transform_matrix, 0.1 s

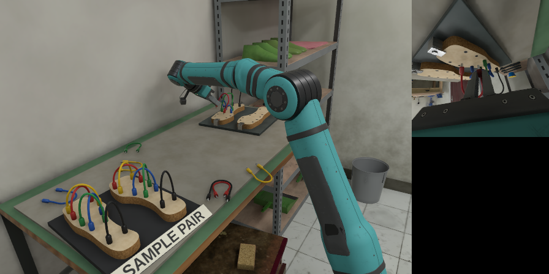R 791 -394 96, -29 -66 -69, 92 -40 0, 10. Camera 47 670 490, 56 -73 -39, -81 -58 -6
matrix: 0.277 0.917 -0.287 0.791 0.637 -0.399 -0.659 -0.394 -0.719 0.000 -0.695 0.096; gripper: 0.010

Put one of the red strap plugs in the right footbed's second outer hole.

matrix: 0.276 0.917 -0.289 0.790 0.632 -0.400 -0.664 -0.395 -0.724 0.000 -0.690 0.094; gripper: 0.000
